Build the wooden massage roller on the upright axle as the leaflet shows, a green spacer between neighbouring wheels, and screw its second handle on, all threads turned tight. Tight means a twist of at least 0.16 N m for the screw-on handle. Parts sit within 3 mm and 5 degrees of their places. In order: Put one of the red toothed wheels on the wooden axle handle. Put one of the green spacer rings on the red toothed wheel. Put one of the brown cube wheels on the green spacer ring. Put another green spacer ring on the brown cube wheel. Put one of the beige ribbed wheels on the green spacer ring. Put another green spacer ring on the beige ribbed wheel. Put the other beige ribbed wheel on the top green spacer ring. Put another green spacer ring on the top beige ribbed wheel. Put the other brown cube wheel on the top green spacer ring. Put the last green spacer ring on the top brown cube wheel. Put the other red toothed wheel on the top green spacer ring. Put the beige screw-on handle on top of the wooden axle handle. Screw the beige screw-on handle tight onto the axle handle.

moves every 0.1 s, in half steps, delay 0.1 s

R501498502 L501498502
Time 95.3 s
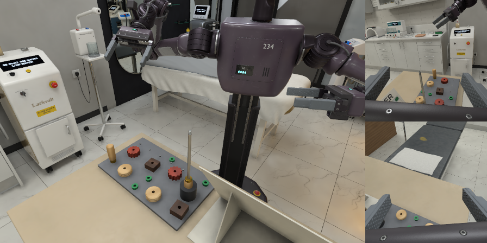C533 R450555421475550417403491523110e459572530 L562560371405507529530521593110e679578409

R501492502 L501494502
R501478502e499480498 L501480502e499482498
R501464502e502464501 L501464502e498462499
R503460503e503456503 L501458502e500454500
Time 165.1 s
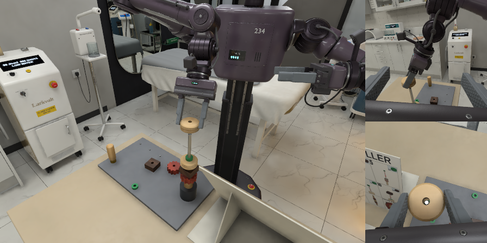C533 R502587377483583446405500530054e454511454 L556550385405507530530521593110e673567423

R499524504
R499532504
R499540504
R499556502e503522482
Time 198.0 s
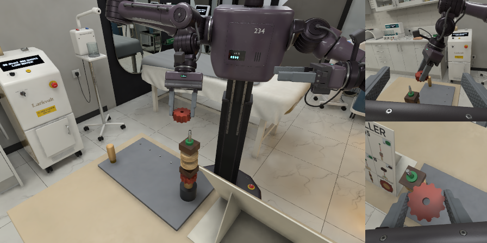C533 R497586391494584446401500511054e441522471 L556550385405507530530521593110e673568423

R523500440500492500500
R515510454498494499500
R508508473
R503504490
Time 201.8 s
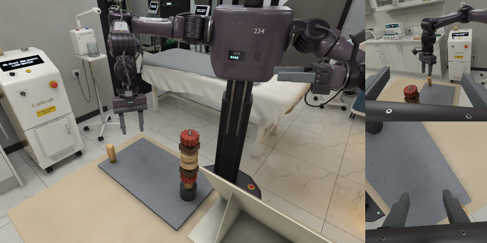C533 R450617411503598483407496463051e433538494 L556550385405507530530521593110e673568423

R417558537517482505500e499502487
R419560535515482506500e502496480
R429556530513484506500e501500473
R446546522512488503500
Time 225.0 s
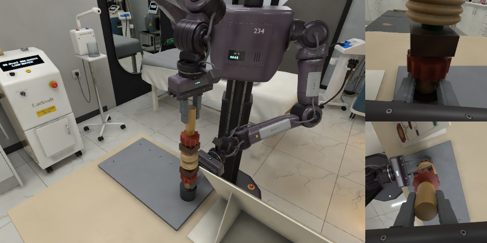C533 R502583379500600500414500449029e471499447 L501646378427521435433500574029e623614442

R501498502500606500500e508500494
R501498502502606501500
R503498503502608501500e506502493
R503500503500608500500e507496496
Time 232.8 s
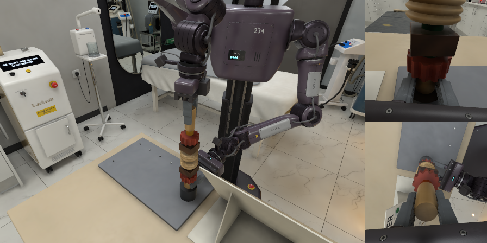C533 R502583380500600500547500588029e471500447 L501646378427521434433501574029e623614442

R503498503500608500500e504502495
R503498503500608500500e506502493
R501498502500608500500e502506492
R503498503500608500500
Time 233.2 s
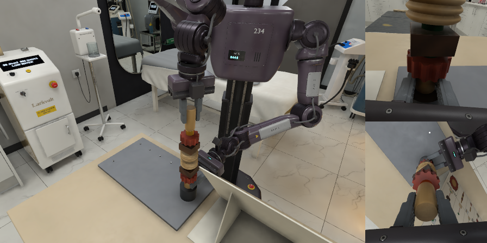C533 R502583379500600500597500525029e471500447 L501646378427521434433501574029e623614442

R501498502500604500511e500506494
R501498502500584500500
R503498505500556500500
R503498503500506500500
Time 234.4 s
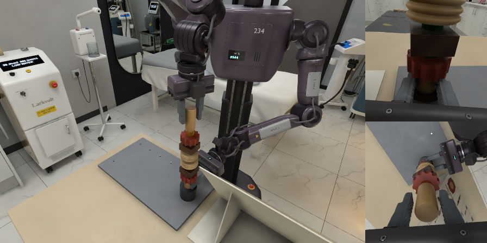C533 R502583380501600500586499551040e474496449 L501646378428521434433500574029e623614442

R503498503499396502500e507500496
R503496503500396500500e500506494
R501498502500396500500
R503498503500396500500e502504494
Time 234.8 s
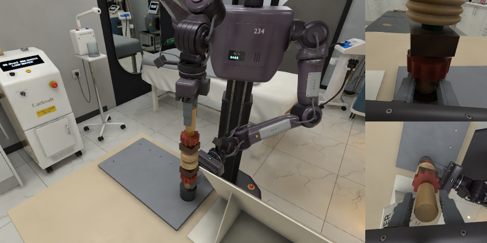C533 R502583380500600500522500598040e474495449 L501646378427521434433500574029e623614442

R503498503500394500500
R501500502500396500500e502504494
R503498503498396499500e500506494
R503498503498396499500
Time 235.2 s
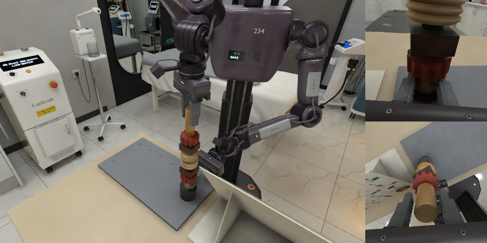C533 R502583379500600500445500583040e474495449 L501646378428521434433500574029e623614442

R501498502500398500485e504504495
R503498503500418500500
R503500503500446500500
R503498503500496500500
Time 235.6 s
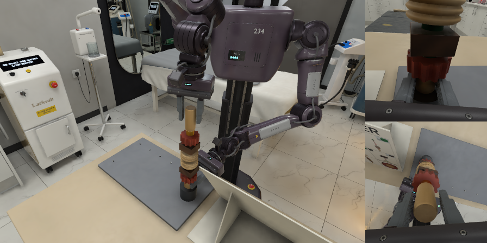C533 R502583379500600500403500525040e474495449 L501646378428521434433500574029e623614442

R503498503500544500500
R501498502500578500500
R501498502500596500500
R501498502500604500494
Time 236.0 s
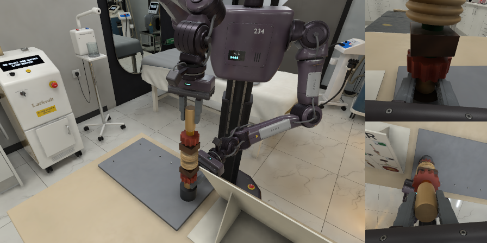C533 R502583380500600500412500548029e473497448 L501646378427521434433500574029e623614442

R501498502499606502500e498510491
R501498502499604502500e504502493
R503498503500604500500e506500493
R503498503500604500500e506502493
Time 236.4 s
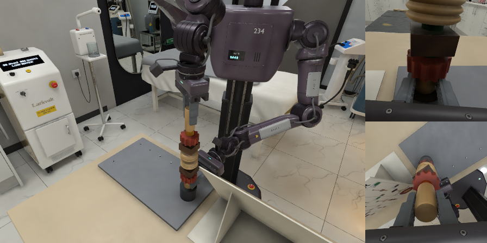C533 R502583379500600500473500596029e470500447 L501646378427521434433500574029e623614442

R503498503500604500500e506502493
R501498502500604500500e504504493
R501498502500604500500e507500496
R503498503500606500500e506502493
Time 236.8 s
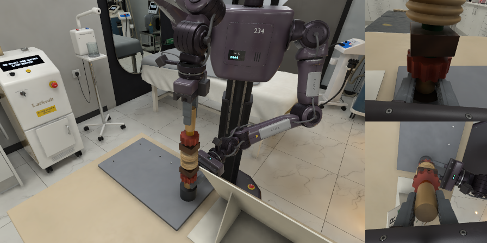C533 R502583379500600500551500586029e470500447 L501646378427521434433500574029e623614442

R503498503502606501500e506500493
R501498502500604500500e504504493
R503498503500604500500e505502495
R503498503500606500500
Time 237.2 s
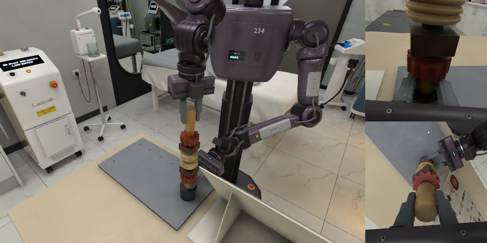C533 R502583379500600500597500523030e471500447 L501646378427521435433500574029e623614442

R503498503500602500500e497514489
R501500502500584500500
R501498502500560500500
R501498504500532500500
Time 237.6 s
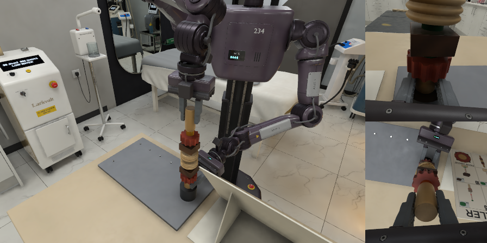C533 R502583379500600500588500452030e469502446 L501646378427521435433500575029e623614442

R503498503500512500500
R503498503
hold
R501498502500500500521 L503496503500498500521
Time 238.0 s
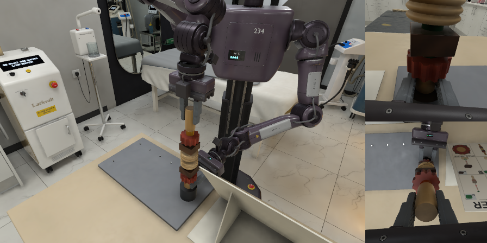C533 R502583379500600500580500440029e469503446 L501646378427521435434500575029e623614442

hold
R503498503
hold
L503500503
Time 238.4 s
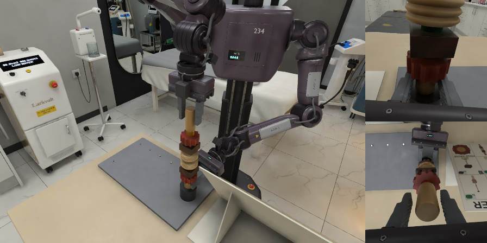C533 R502583380500600500580500440049e469503446 L501645378427521434433500574043e623614442

hold
R501496502 L503500503
R501476504e515480506 L513494512
R502452509e522462517 L528490527
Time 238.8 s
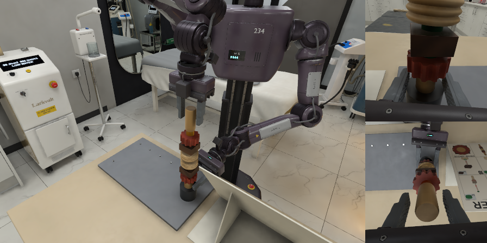C533 R502583380500600500580500440050e469503446 L501646378428521434433500574050e623614442

R506430523e523452529 L545486540
R506420539e518450540 L553480548
R504432551 L556474551
R503452557 L556472551
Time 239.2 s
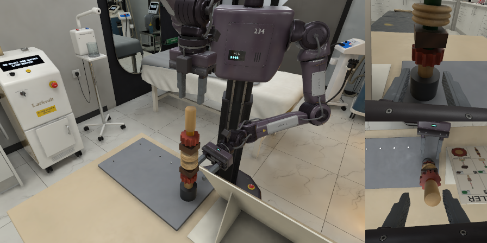C533 R503567385500600499580500440050e472492454 L511642387428521434433500574050e633614445

R501472546e478502521 L548472545
R501484534e481508507 L538472536
R499494516 L526478524
L517484515
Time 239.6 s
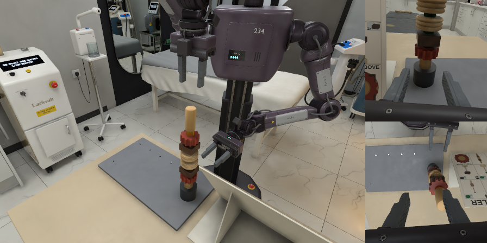C533 R503562394500600500580500440050e468491460 L521636396428521434433500574050e645611450

R501500502 L510490509
hold
hold
hold
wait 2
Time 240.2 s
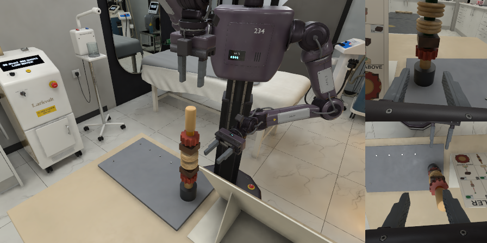C533 R503562394500600500580500440050e467491460 L523635398428521434433500574050e648610450

L500500500
hold
hold
hold
hold
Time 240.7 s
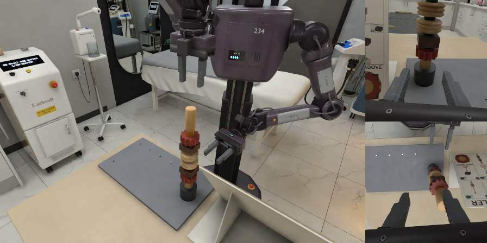C533 R503562394500600500580500440050e467491460 L523635397428521434433500574050e647610450

hold
hold
hold
hold
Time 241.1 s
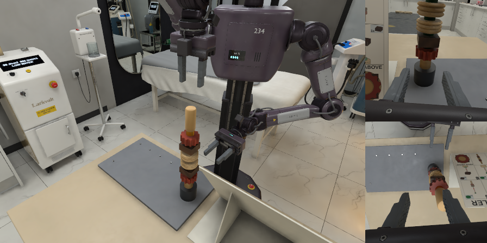C533 R503562394500600500580500440050e467491460 L523635397428521434433500574050e647610450

hold
hold
hold
hold
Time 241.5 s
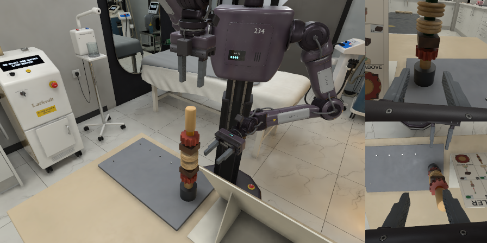C533 R503562394500600500580500440050e467491460 L523635397428521434433500574050e647610450

done
